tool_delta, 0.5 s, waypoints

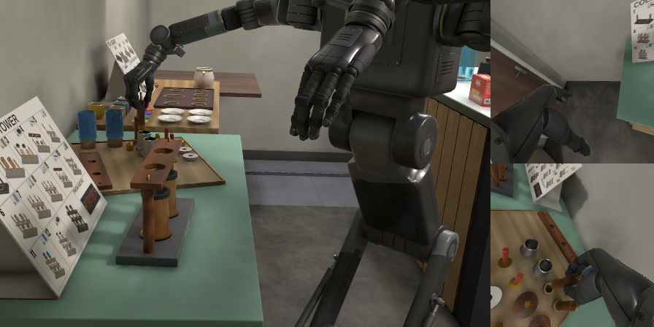R -311 372 1662, 0 100 0, -67 0 -75, 14, tips 15 30 124, 24 59 125, 7 59 125, -10 40 59, -21 40 53. L 122 183 755, 0 100 0, 69 0 72, 96, tips 15 12 123, 21 -106 124, 4 -106 125, -13 -107 122, -28 -104 102. Base. Camera 528, 1 31 95, 100 -4 0

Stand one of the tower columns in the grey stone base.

R547538430500501499486t503520493i498489496m499490496r500502497l500502497 L500499500499500500500 B500500500
